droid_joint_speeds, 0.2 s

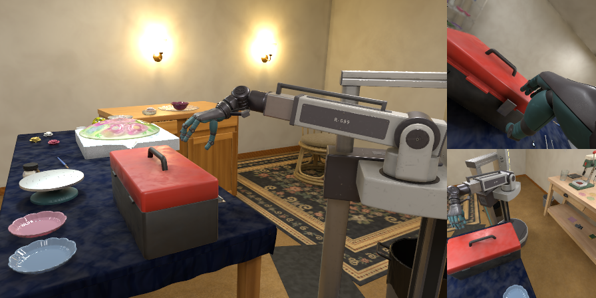R joints 99 97 76 52 -63 -64, 97 -665 197, 28 -29 -92, 65 -65 40, 74, tips 15 3 122, 21 92 122, 4 93 123, -12 93 120, -28 93 103. Torso joints 657. Camera 1121 -271 467, -93 -27 -26, -28 96 1

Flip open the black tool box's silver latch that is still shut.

[-0.08, -0.15, 0.018, 0.03, 0.15, -0.09, 0.20, 0.000, 0.000, 0.000, 0.000, 0.000, 0.000, 0.000, 0.000, 0.000, 0.000, 0.000, 0.000, 0.000, 0.000, 0.000, 0.000]
